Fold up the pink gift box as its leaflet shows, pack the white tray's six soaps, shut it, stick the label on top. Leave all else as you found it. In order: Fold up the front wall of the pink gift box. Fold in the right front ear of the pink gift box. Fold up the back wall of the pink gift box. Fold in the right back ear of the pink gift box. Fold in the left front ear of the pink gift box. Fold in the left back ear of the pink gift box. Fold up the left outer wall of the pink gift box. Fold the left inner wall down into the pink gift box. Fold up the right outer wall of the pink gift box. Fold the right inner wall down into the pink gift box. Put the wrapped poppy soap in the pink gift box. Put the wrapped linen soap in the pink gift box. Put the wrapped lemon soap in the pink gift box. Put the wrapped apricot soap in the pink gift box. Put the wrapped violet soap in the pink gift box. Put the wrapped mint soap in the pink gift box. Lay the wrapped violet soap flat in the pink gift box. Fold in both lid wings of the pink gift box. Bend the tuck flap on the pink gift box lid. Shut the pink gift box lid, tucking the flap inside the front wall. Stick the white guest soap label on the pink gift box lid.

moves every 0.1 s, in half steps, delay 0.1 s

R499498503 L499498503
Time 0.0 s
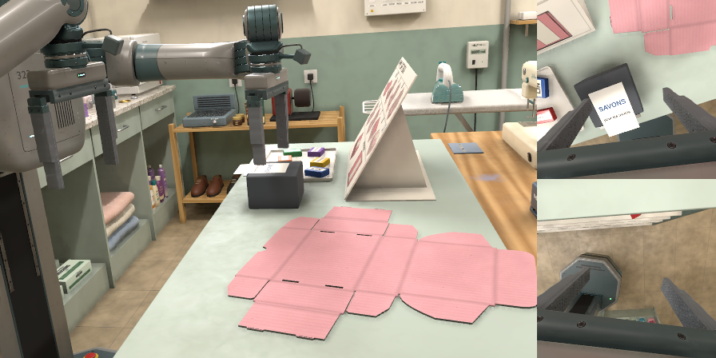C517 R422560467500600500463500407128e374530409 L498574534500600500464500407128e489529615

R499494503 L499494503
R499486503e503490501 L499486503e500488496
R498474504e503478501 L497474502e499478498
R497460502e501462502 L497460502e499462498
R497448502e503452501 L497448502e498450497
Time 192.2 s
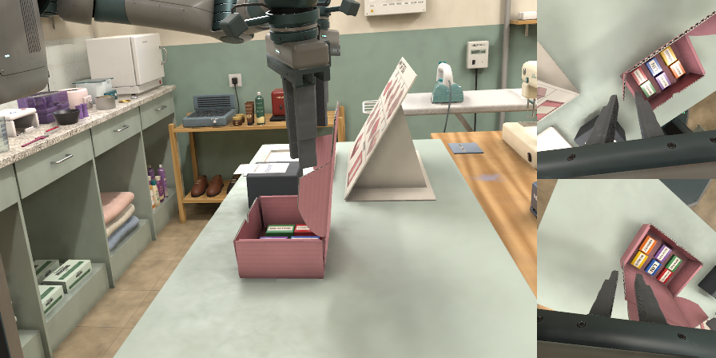C517 R510554442503599516467486593030e453468369 L520554504497599484440486422030e479503587

R511516456542428468500 L523518542450570483500
R510524462539430463500 L521524536451568476500
R510534473538432459500 L518534526450566471500
R510542485538436454500 L513542513450564467500
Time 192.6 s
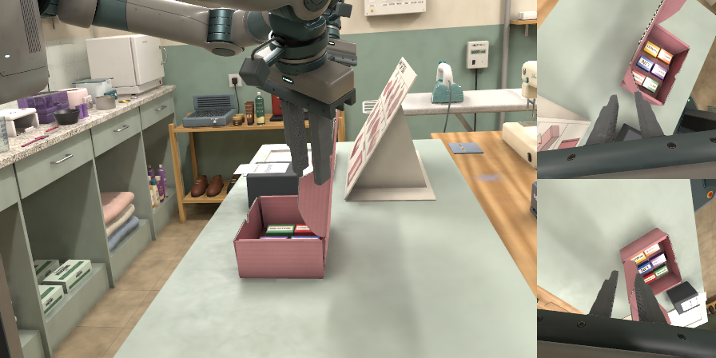C517 R513557434507591542428475565030e440479357 L525557511493590458412475461030e472512601

R508546493538440450500 L510548506449560465500
R506548499536442446500 L507548500449556461500
R504540500531452451500 L504542500455546464500
R503526501520470467500 L502526499471530475500
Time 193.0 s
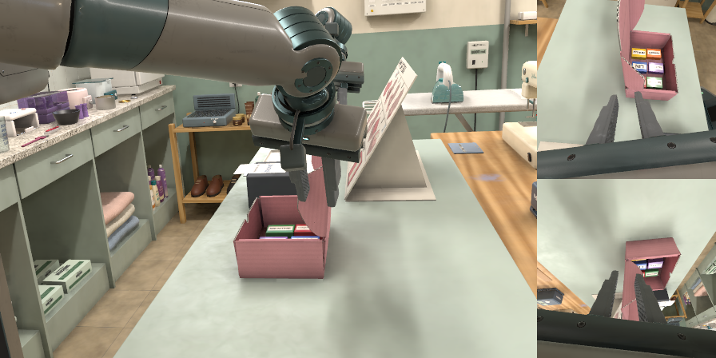C517 R514565432510576564405488529030e433493352 L527565512489575435401488502030e465524605

hold
hold
hold
R498496504
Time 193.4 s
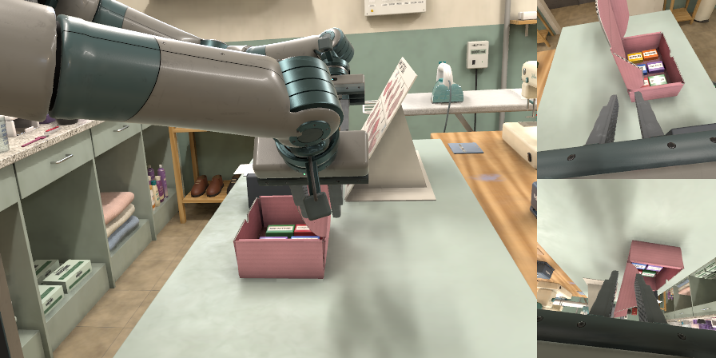C517 R515569432512568572401500516030e431499352 L528568512488568428401500516030e462529604

hold
hold
R498496504
hold
R498496504
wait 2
R501498518 L493498488
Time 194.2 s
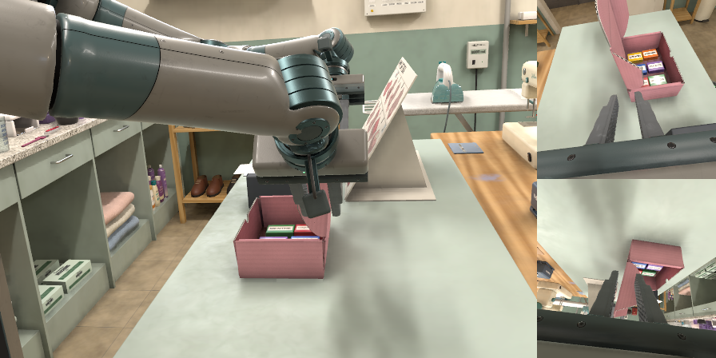C517 R515568432512568572401500516030e431499352 L528569512488568428401500516030e462529604

R503498536 L491498473
R505498555 L487498454
R506498564 L485498444
R503498568 L483498436
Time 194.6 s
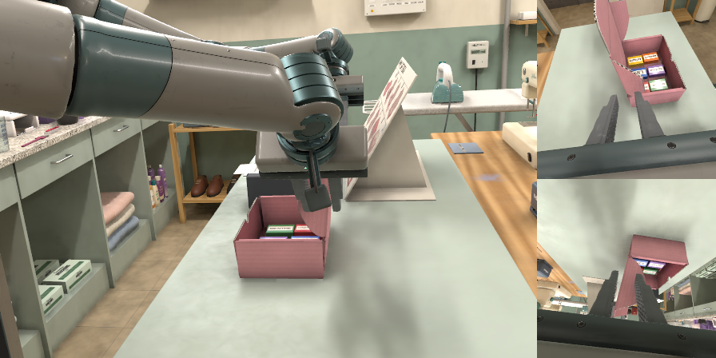C517 R516568438512568572401500516030e433499354 L526568507488568428401500516030e463530602

R501498569500500500503e537500527 L480498435499500498503e511504468
R500498567 L481496437
R502498562 L485496444
R506498552 L492496451
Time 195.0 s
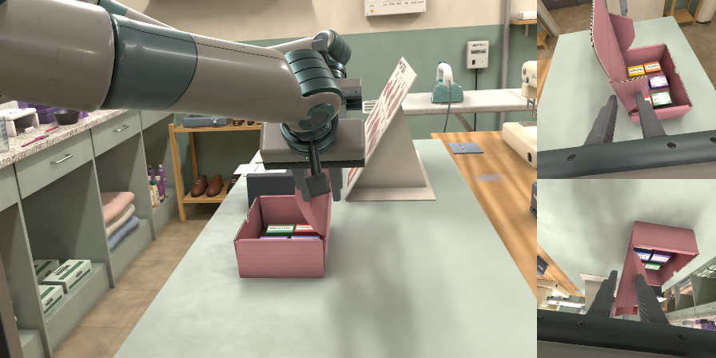C517 R517569450511569572401500516033e439499358 L523569494488568428401500516033e465531596

R510498541500500500489 L498496462500500500489
R514498527 L506498475
R515498514500500500482 L511498487500498500490
R510496508 L509498492500498500485
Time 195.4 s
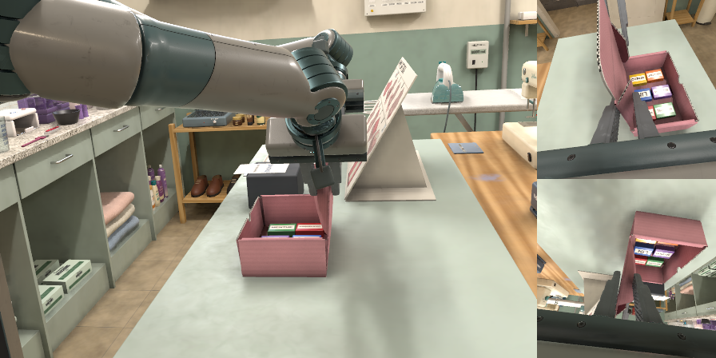C517 R519569455511569572401500515009e442500361 L524568489488568428401500517013e466531593

L503498498
hold
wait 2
R496498505 L496498500
R485498506 L484498500
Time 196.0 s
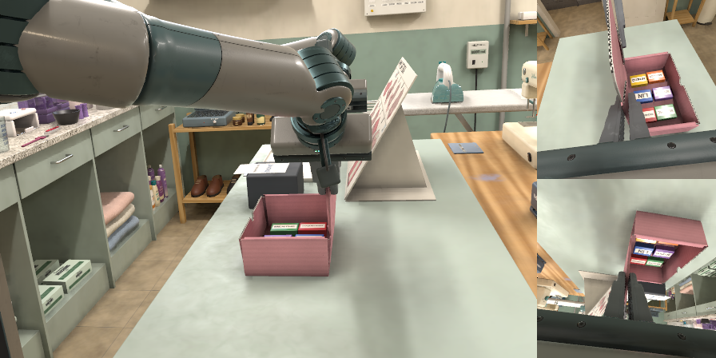C517 R520568456511569572401500515007e443500362 L525568489488568428401500516008e467530591

R472498507500502500535 L470498504499500498534
R460496507 L461496509
R457492495499500498540 L461494521500500500540
R464480459499500498528 L478480553498500501528
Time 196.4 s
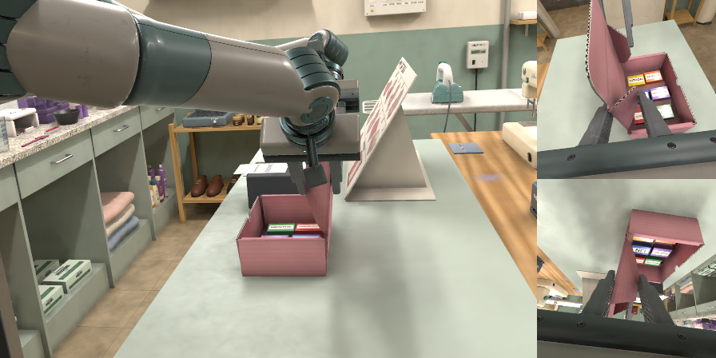C517 R516568456511569572401500516057e441499360 L521568489488568428401501516055e465531594

R472468419 L497468588
R475454387e435472450 L510454618
R473440384500498500495 L502452625500500500488
R479410422489498504500 L459474599503500501500e461482584
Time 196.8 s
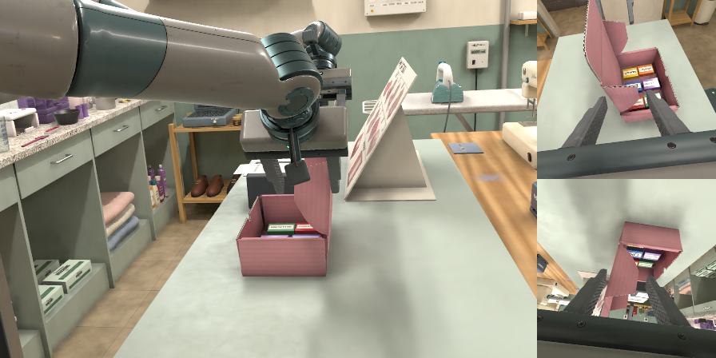C517 R510561439512569571401501516065e429495351 L520562507489568428401500516068e461529607

R491380473475498508492 L409504561504500500479e445502584
R502362515456496512500 L372530532506500499500
R509366539444496515492 L367542514506500499488
R526394566438496516500 L382556482507500500500
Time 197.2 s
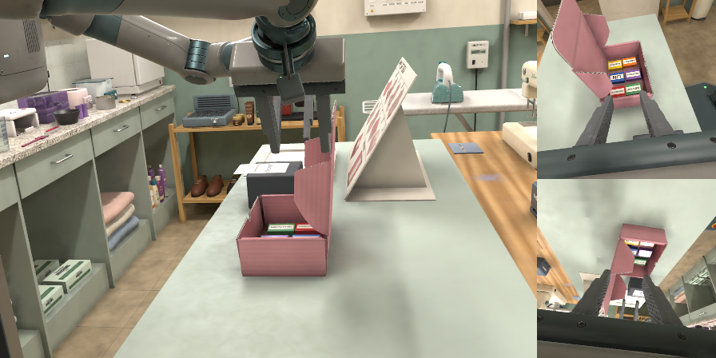C517 R509540437506582556401498514049e434480352 L502565515490571430401501515035e450530622

R541428588436498517492e653392639 L408568448507500500489
R554464605436498517500e664408677 L438578416507500500500
R559488611438496516495e657442702 L464578405
R557510615445496514500e633476705 L482556427504500500500
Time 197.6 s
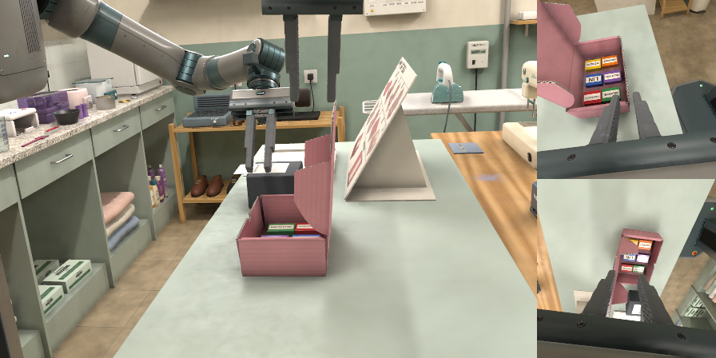C517 R517532451497596527401493514036e454467370 L490576506490573433401500515024e447536620

R553524613455498510500e609500698 L489528462
R535522582471498506500e571506646 L496506489
R516512546484500500500 L495498499
hold
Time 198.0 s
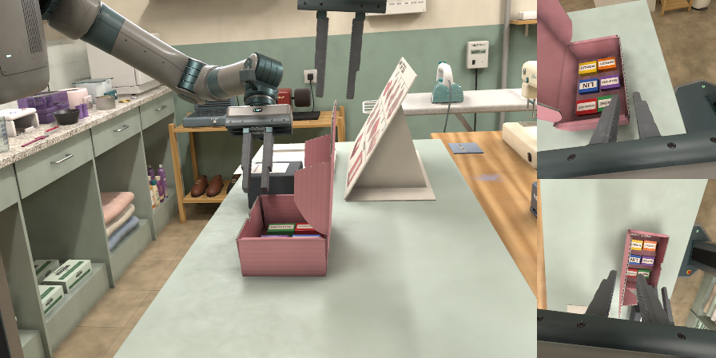C517 R525535468489599502402489515036e473464402 L489581499490574434401500515024e449540613

hold
hold
hold
hold
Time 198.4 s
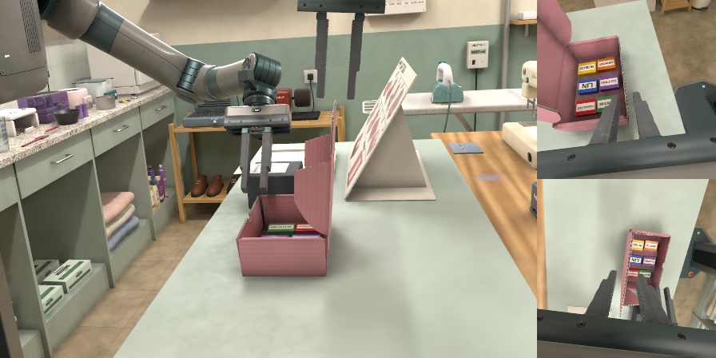C517 R525535469490600501402490515036e474464405 L489581498490575434401500515024e449540613

hold
R496500498 L499498498
L499498498
hold
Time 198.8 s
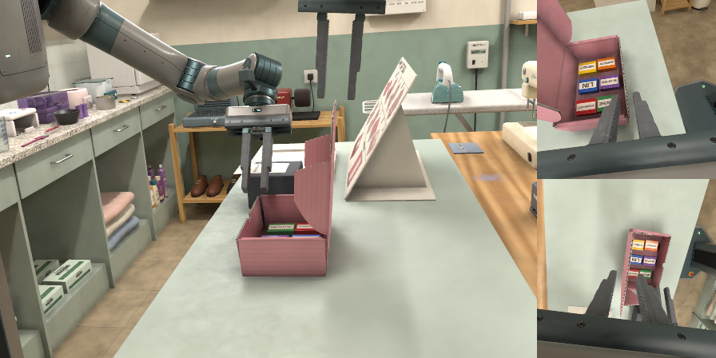C517 R526536469490600501402490515036e474464405 L489581499490574434401500515024e449540613

hold
hold
L497518488
R497502499 L496536474
R493524500501498502500 L494550462
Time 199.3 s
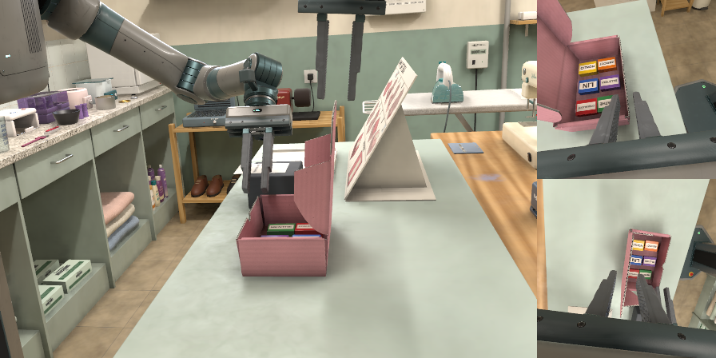C517 R526536469490600501402490515036e474464405 L489582498490574434401500515024e449541613

R490548499502498503500 L493546460
R488560500 L494530471
R491554501 L496514486500498500476
R492534502
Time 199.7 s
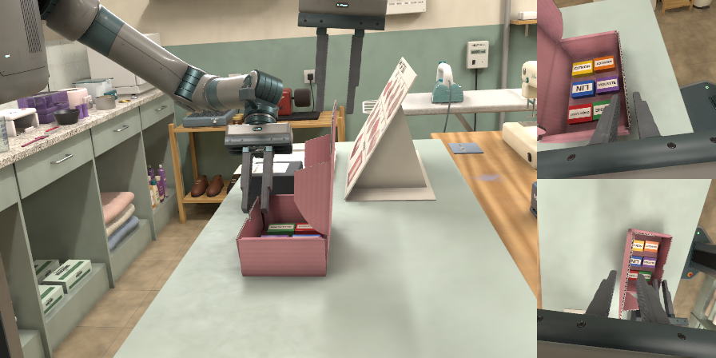C517 R525542469489599502402489514036e475468404 L488590492490574434401500515024e449545607

R494514501
L497498502500500500500
R497500499500500500464
hold
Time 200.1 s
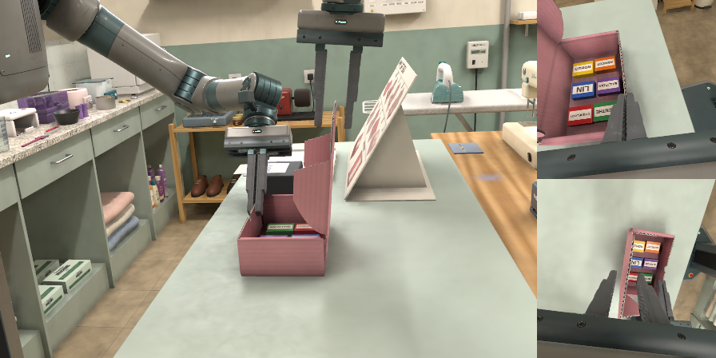C517 R524547469489599502402489514036e475471404 L489590491491574434401501514002e448546607

hold
hold
R496498500500500496500
R491500501495500475500
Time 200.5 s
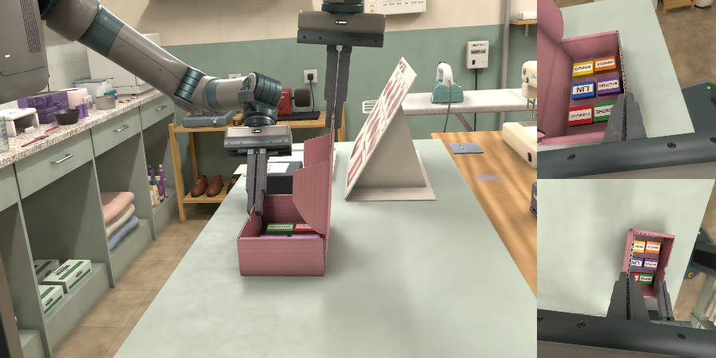C517 R524547469489599502402489514002e475471404 L489590491491574434401501515002e448546607

R484500500492500451500
R478502502490500432500
R475504501486498422500e477460462
R475508501486498418500e489474486
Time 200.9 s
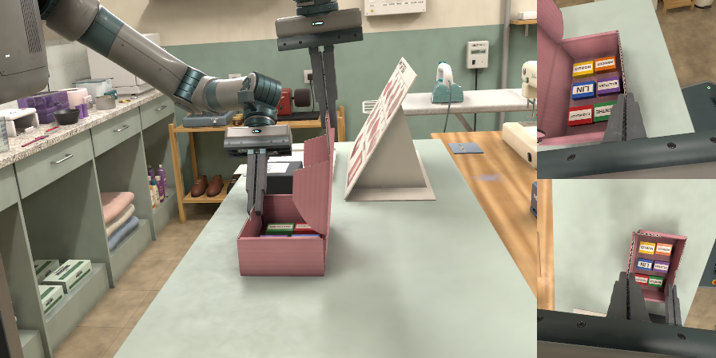C517 R522547469512599498402512515002e472467397 L489590491491574434401501515002e448546607

R475510501487498415500e502500508
R478514502487500415500
R480512502488500421500
R489504502495498468500
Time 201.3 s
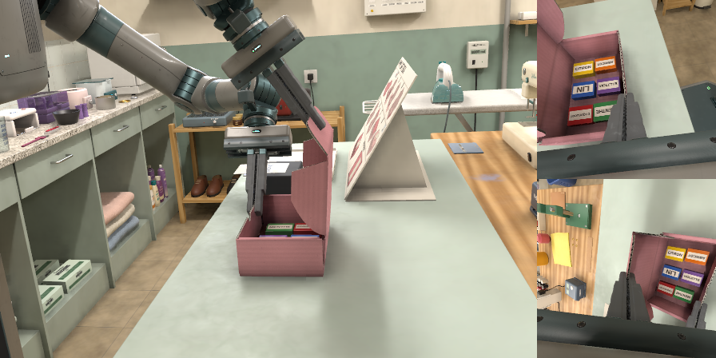C517 R518548469560580491421560512002e471466396 L488590491490574434401501515002e448546607

R498494501501498521518
R503478498507500559500
R496464498510500568500e478430478
R489442504510500559500
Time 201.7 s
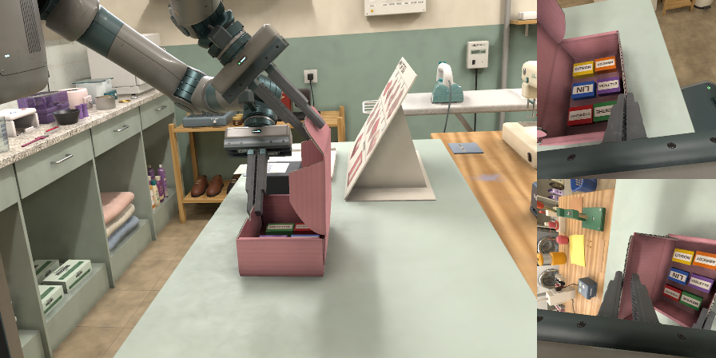C517 R518548469562578490423562511020e471466397 L488590491491574434401501515002e448546607

R481430507507494547500
R485446506492462533500
R497472502476424522500
R506494499464394514503
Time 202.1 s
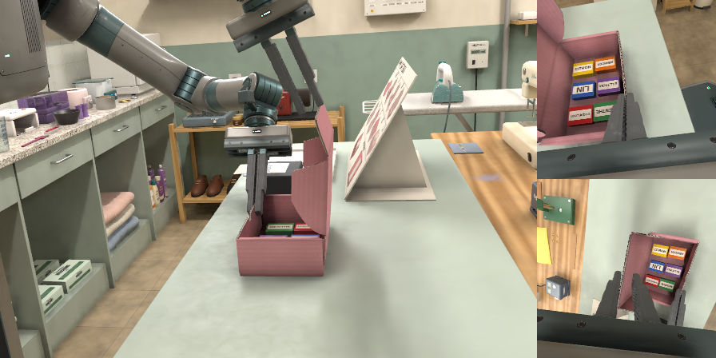C517 R516538470535593495407535507020e468455394 L488590491490574434401501515002e448546607

R512502497461386512500e504488514
R512514497472414507495
R509526499485452502500
R489528502494484494500
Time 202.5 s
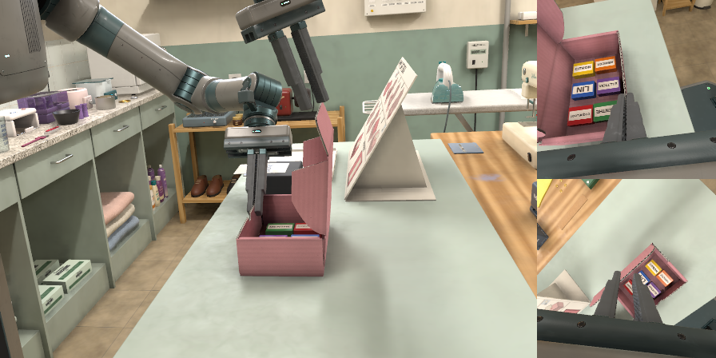C517 R518538470530595496419523446018e468453395 L488590491490574434401501515002e448546607

R465522504496496486500 L497500499
R452526505496500481500
R452534505497500479500
R460542503498502480500
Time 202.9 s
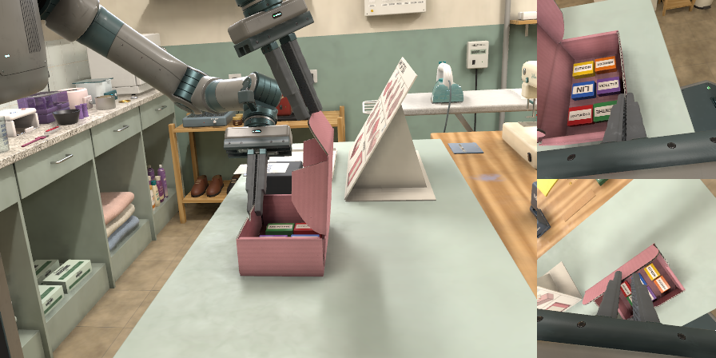C517 R513543471538592495426527439018e469455396 L488590491491574434401501515002e448546607

R469548502498500480500
R479552501498500480500
R490554499498500480500
R502554499498502480500
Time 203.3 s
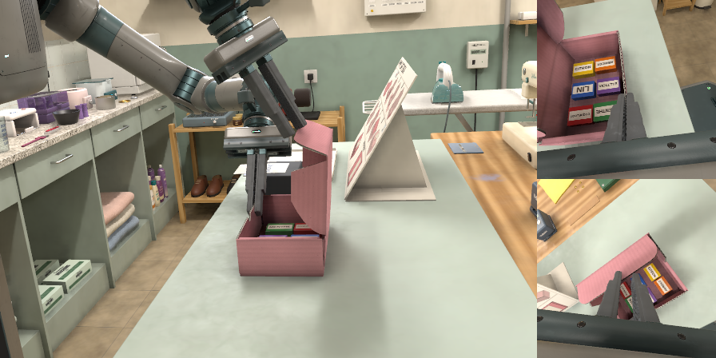C517 R509550471548588494429534438018e470460397 L488590491491574433401501515002e448546607

R508552498497502479500e518546522
R517550497497502479500
R523546496497500479500
R519532496498500485500
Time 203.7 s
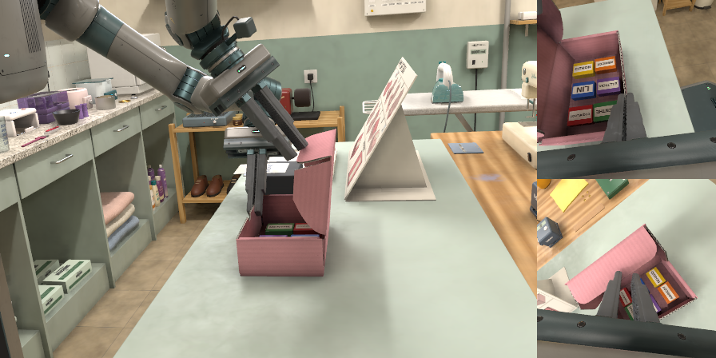C517 R510558471558581492434542438018e473467400 L488590491491574434401501515002e448546607

R510514497499500494500
R488482500502502515500
R470452501504502535500 L498498501500500500518
R462416502507502554500e474436460
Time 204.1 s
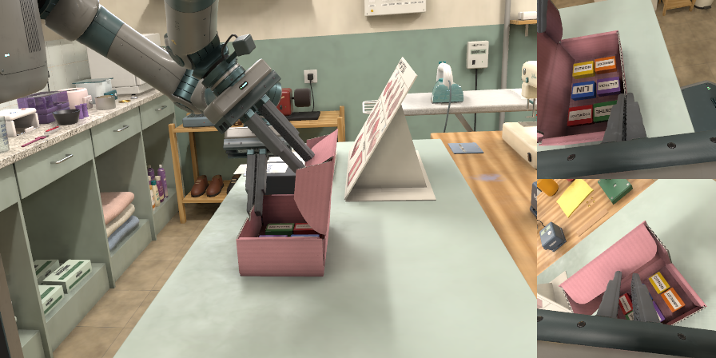C517 R511561471559580492434542438018e473468400 L488590491491574434401501515005e448546607

R465396504511504561540e471436459 L499494503
R481406511520528558540 L502462531
R501432521529558548540 L505428562501500497500
R514458527526580540540 L481434577496500474500
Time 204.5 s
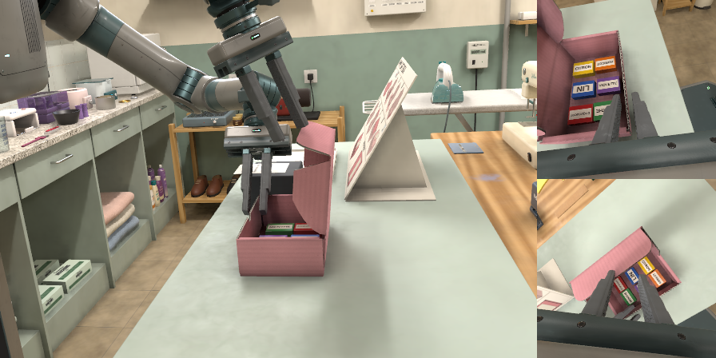C517 R507547471533594494421524443057e469460395 L489589493491574434401501515020e448545608

R519470528521588536540 L447466567492500444500
R518494526516582530530 L431506529490500436500
R515520521511574526500 L446528488490500448480
R513560513506552518500e520542534 L477542458494502471500
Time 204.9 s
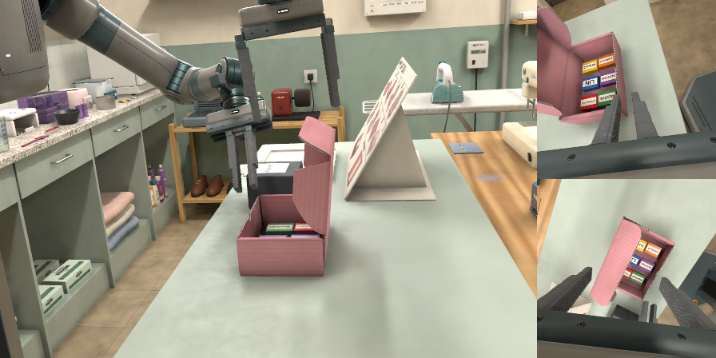C517 R510542477506600499400506497126e472462401 L482582504512571431405529514020e433545625

R509594504503528510500 L505548446
R504616500 L521540453500500496500
R499622498 L522528463
R495592499 L516516479
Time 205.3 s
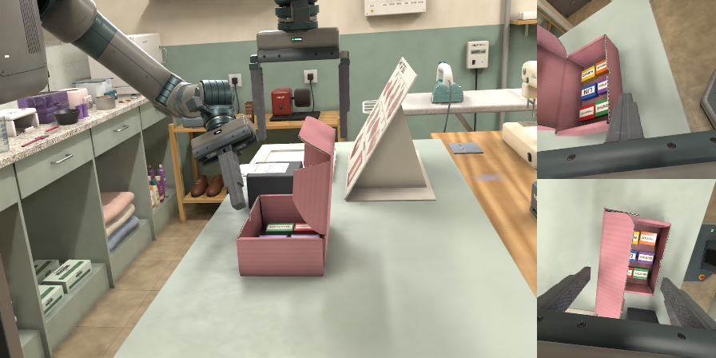C517 R512556478499600500401499514126e475469404 L482590497518569430408537514000e433550620

R496550500
hold
hold
R497498499
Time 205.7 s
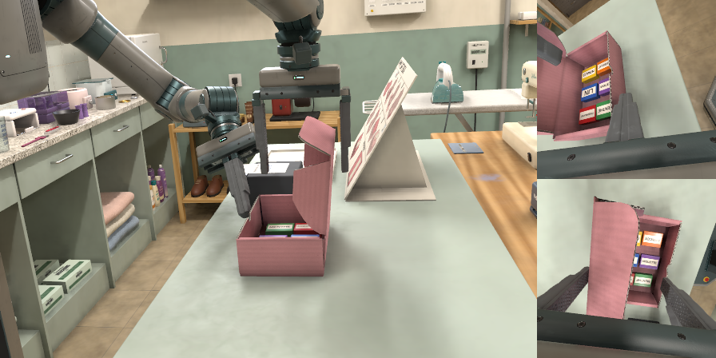C517 R512568478500600500401500514126e475477404 L484592494518569430408538513000e434552617

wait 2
L496498498
R496496498
L496498498
hold
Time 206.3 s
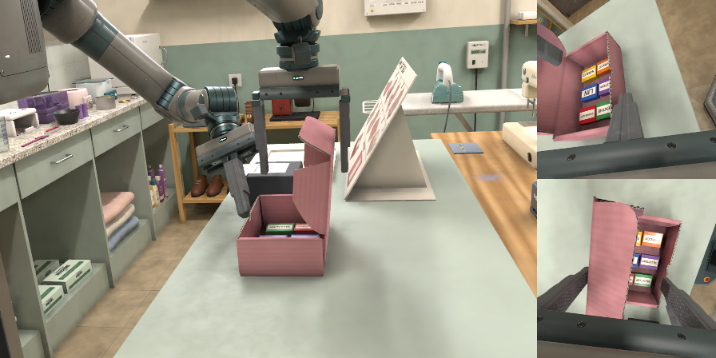C517 R512568477500600500401500514126e475476404 L484592494518569430408538513000e434552617

hold
R500452496
R500406493
R503368489e490422492
